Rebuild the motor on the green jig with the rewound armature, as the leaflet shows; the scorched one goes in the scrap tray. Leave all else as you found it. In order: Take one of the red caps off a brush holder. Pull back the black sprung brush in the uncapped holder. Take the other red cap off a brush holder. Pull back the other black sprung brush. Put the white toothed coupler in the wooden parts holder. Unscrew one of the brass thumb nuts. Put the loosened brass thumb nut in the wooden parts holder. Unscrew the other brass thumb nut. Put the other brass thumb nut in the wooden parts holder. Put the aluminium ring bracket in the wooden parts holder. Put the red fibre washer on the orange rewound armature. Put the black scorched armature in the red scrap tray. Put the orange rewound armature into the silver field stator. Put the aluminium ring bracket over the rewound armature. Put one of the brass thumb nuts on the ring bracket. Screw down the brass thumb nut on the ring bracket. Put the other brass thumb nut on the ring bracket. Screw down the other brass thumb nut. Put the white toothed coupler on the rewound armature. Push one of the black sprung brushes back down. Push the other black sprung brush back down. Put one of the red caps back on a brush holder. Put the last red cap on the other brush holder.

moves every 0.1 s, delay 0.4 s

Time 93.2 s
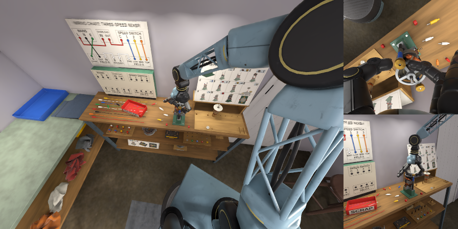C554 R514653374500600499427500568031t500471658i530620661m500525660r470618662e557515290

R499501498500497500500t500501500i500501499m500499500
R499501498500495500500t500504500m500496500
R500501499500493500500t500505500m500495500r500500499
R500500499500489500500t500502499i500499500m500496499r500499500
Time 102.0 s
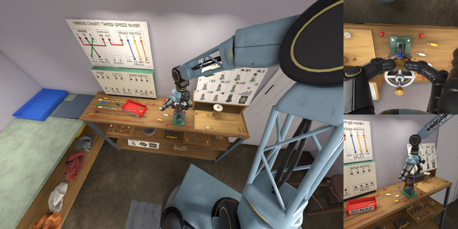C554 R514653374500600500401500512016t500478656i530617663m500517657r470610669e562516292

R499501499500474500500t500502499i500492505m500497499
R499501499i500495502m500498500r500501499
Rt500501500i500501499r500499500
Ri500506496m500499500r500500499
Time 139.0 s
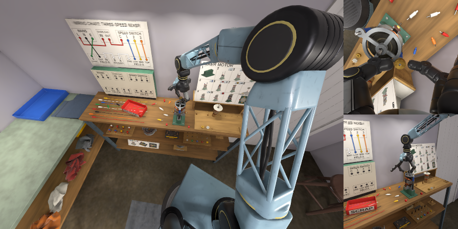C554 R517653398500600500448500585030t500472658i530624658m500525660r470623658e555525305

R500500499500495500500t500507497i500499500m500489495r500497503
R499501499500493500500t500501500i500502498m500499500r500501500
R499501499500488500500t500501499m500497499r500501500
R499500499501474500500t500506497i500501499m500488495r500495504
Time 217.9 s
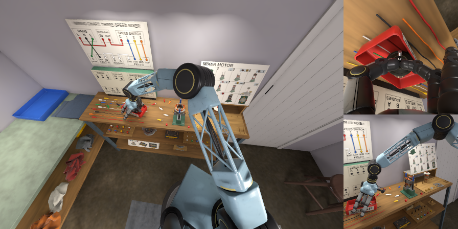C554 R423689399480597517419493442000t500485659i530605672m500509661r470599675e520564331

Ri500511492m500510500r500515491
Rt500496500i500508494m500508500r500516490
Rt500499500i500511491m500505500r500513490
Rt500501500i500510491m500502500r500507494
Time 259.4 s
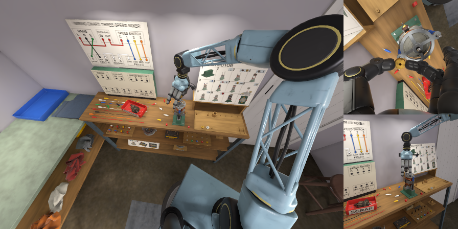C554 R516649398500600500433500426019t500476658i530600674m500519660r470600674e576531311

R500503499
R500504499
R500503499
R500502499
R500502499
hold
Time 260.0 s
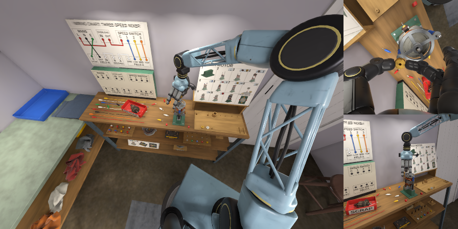C554 R516649398500600500433500426019t500476658i530600674m500519660r470600674e576531311

R499502499
hold
R500502499
R500502498
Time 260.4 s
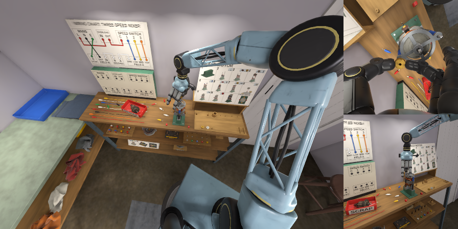C554 R516650398500600500433500426019t500476658i530600674m500519660r470600674e576531311

R500503498
R500504499
R499504499
R499503499
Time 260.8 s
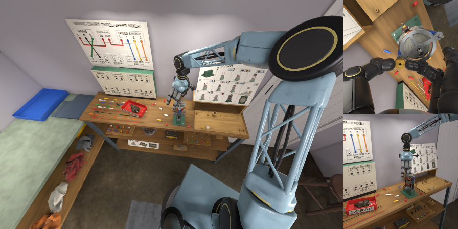C554 R516651398500600500433500426019t500476658i530600674m500519660r470600674e576532311

R500502499
R500502499
hold
R500500499
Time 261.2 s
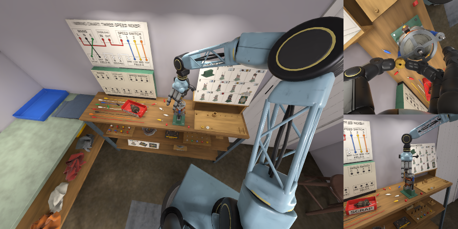C554 R516652398500600500433500426019t500476658i530600674m500519660r470600674e576532312

R499500499
hold
hold
hold
hold
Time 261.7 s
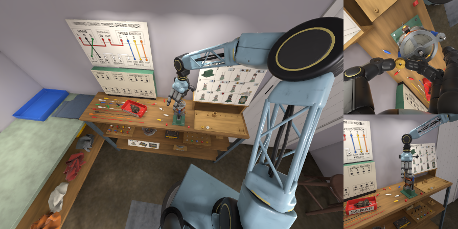C554 R516653398500600500433500426019t500477658i530600674m500519660r470600674e576532312

R500502499500504500500
R500503499500510500500
R499502499500525500500
R499502499500539499500
R499502499500547499500
R499501499500548500500
R500501499500548500500
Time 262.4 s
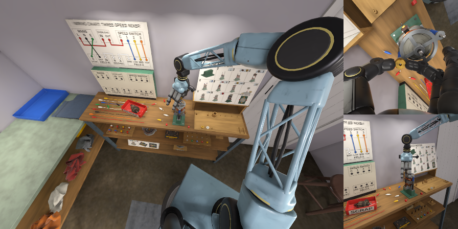C554 R516653398500600500428500431019t500477657i530600674m500519660r470600674e575532312

R500501499500549499500
R499501500500548499500
R500501499500548500500
R500501499500548500500
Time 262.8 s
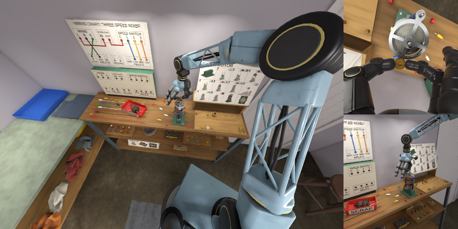C554 R516653398500600500401500487019t500477657i530600674m500519659r470600674e568529309

R500501499500544499500
R500501499500527499500
R500501499501510500500
hold
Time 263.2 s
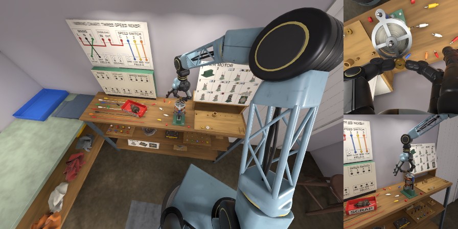C554 R517653398500600499417500556019t500477657i530600674m500519659r470600674e560526307

R499501499
Rm500497500
Rt500501500m500499500
Rt500499500m500501500
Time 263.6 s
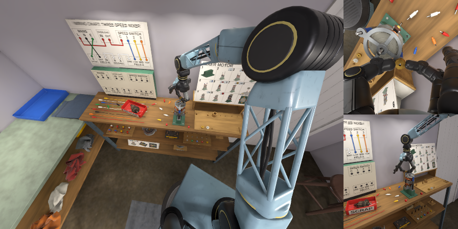C554 R517653398500600500448500585019t500477657i530600674m500519659r470600674e556525305

hold
Rt500499500m500501500
Rt500499500m500501500
Rt500497500m500503500
Rt500495500m500504500
hold
Rt500499500i500510494m500503500r500510494
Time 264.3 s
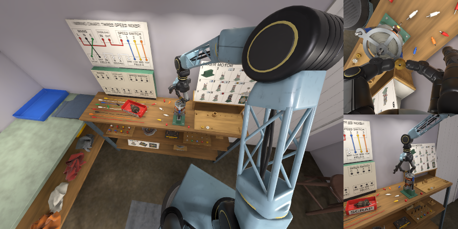C554 R517653398500600500448500585022t500475658i530600674m500520660r470600674e556525305

Ri500516490r500516490
R500500499500497500500i500516489r500516489
R500501499500491500500i500514490r500514490
R500501499500476500500i500510492r500510492
R499501499500461500500i500506495r500506495
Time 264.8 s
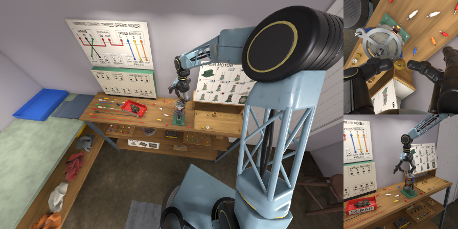C554 R517653398500600500448500585030t500471657i530602673m500524660r470602673e556525305

R499500498500453500500i500502498r500502498
R500500498500452500500i500504496r500504496
R500500498500452500500
R499501499500453500500
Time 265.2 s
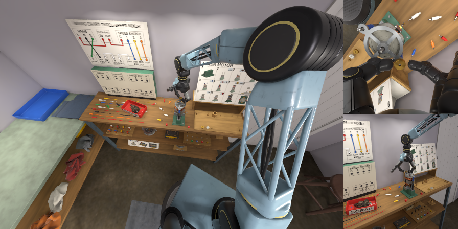C554 R517653399500600500434500575030t500472657i530622659m500525660r470622659e558526306

R499501499500453500500i500505496r500503497
R499500499500452500500
R500500498500452501500i500502498
R500501498500456501500
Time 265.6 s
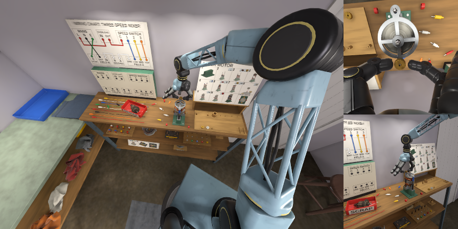C554 R516653398500600500401500514030t500472658i530622660m500525660r470622660e565528308

R500501499500473500500r500503497
R499500499500490500500
R499500498500499500500
Rr500503497
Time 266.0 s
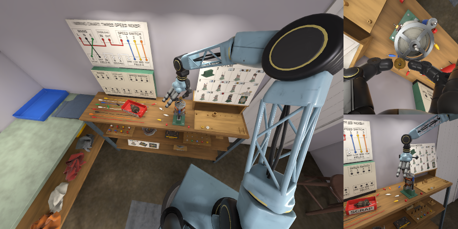C554 R516653398500600500416500445030t500472658i530625657m500525660r470621660e573531311

Rt500502500m500498500r500505495
R499501499500502500500t500505500m500495500
R499501499500505500500
R500500499500507500500t500502500m500497499r500505495
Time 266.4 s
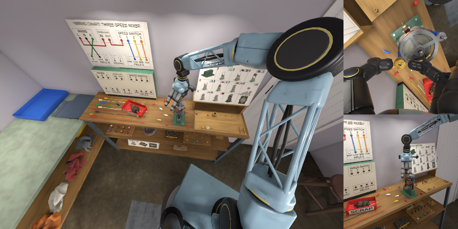C554 R516653398500600500432500426030t500472658i530625657m500525660r470620661e575532312

R500500499500511500500t500508496i500495504m500486493r500502498
R500500499500526500500t500515491i500493506m500476485r500499501
R500500499501541500500t500514493i500493506m500479488r500495504
R500499499501547499500i500492506m500481490r500494504
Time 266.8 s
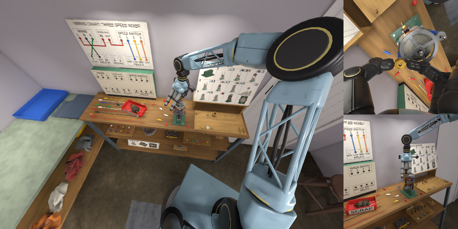C554 R516653398500600500430500429024t500475658i530625657m500522660r470619662e575532312

R500499499500548499500t500510496i500492506m500485493r500493505
R499500500500548500500t500508497i500492506m500489496r500493504
R500499499500547500500t500505498i500492505m500493498r500492505
R500500499500546500500t500504499i500492505m500495499r500493504
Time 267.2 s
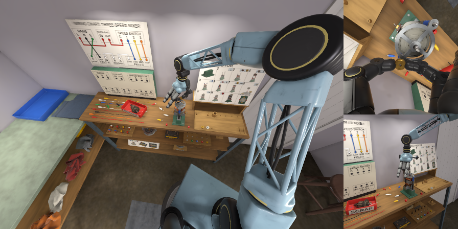C554 R516653398500600500409500459017t500478656i530619662m500518657r470616664e571530310

R499500499500546500500t500502499i500492504m500497499r500493504
R500500499500546499500i500494503m500498499r500496502
R500501499500541499500t500501499m500499499r500499500
R499501499500523500500i500502499r500503498
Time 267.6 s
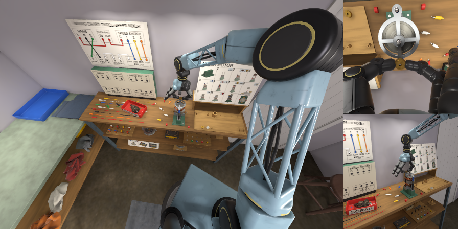C554 R517653398500600500404500529018t500477657i530609669m500518659r470607670e563527308

R500500499500507500500t500501500i500507496m500499500r500507496
Ri500509495r500509495
Ri500509494r500509495
Ri500507495m500499500r500507495
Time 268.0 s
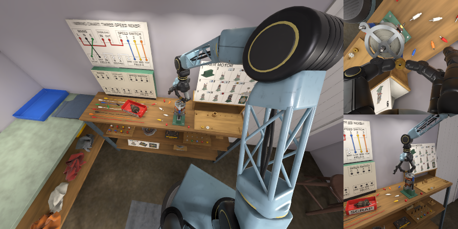C554 R517653398500600500442500582019t500476658i530601673m500519659r470601674e556525305

R499501499i500505496m500499500r500504497
R499501499500498500500t500501500i500500501m500499500r500499500
R499501499500494500500t500499500i500496503m500500499r500497502
R499501499500481500500m500501500
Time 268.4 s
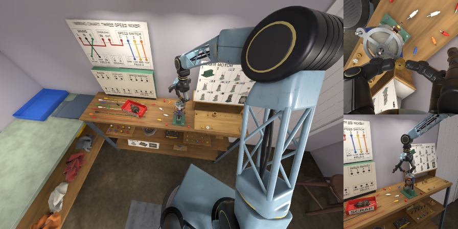C554 R517653398500600500448500585020t500476658i530610668m500519660r470611668e555525305

R499501499500465500500t500499500
R500501499500455500500t500499500m500502500
R500500499500452500500t500498500m500503500
R499500499500452500500t500496500m500504500
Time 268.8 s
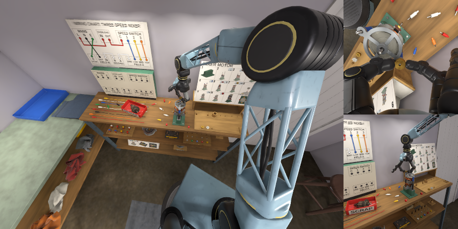C554 R517653398500600500444500583021t500476658i530613667m500520660r470612667e556525305

R499500498500452501500e524511511
R500501498500452501500t500499500i500508495m500502500r500507495
R501501498500453500500i500511492r500510492
R499500498500453500500i500511492m500501500r500511492
